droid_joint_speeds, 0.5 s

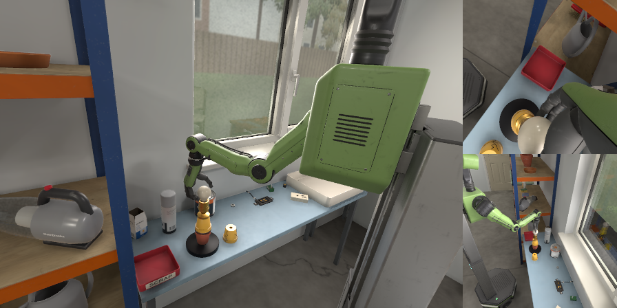R joints 33 -2 69 -102 -59, 533 -164 293, -30 -49 -82, 40 71 -58, 62, tips 15 8 124, 22 85 125, 4 85 125, -13 86 122. Torso joints 937. Base. Camera 55 555 812, 42 -83 -36, -88 -47 7

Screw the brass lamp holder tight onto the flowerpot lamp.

[-0.11, -0.04, 0.19, -0.08, -1.01, 0.35, 0.000, 0.000, 0.000, 0.000, 0.000, 0.000, 0.000, 0.000, 0.000, 0.000, 0.000, 0.000, 0.000, 0.000, 0.000, 0.000]
